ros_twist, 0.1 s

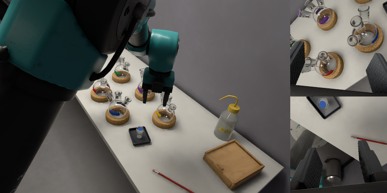R 599 -154 235, 0 0 -100, 55 -83 0, 56. L 551 136 231, 75 -38 -54, -66 -45 -60, 94. Camera 138 -442 625, 66 48 -58, 64 -76 10

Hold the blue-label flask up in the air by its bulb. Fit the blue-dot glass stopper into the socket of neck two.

right_twist: {linear: {x: 0.019, y: 0.074, z: -0.144}, angular: {x: -0.01, y: 0.01, z: 0.37}}
right_gripper: {position: 0.056}
left_twist: {linear: {x: -0.015, y: -0.115, z: -0.126}, angular: {x: -0.90, y: 0.03, z: 0.85}}
left_gripper: {position: 0.094}
